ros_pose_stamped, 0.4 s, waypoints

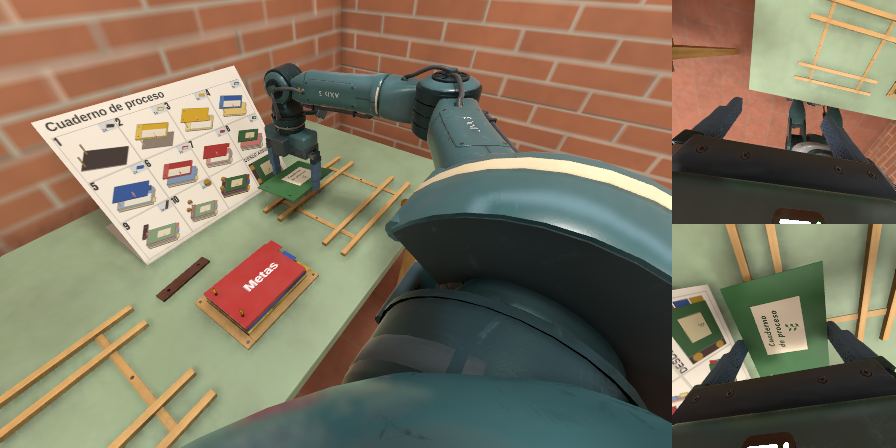R 501 -479 82, 0 0 -100, -100 -5 0, 109. L 304 284 321, 0 0 -100, 0 -100 0, 110. Base. Head -54 43. Camera 78 -67 470, 43 -59 -68, -81 -59 0
right_pose: {position: {x: 0.5007, y: -0.4790, z: 0.0815}, orientation: {x: 0.723, y: -0.690, z: -0.001, w: 0.002}}
right_gripper: {position: 0.1089}
left_pose: {position: {x: 0.3039, y: 0.2842, z: 0.3214}, orientation: {x: -1.000, y: 0.000, z: 0.000, w: 0.000}}
left_gripper: {position: 0.1100}
base: {forward: 0.0000, left: 0.0000, turn_left: 0.000}
head: {pan: -0.936, tilt: 0.750}

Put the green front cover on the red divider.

right_pose: {position: {x: 0.4289, y: -0.3411, z: 0.0772}, orientation: {x: 0.715, y: -0.699, z: 0.019, w: -0.008}}
right_gripper: {position: 0.1033}
left_pose: {position: {x: 0.3040, y: 0.2843, z: 0.3217}, orientation: {x: -1.000, y: 0.000, z: 0.000, w: 0.000}}
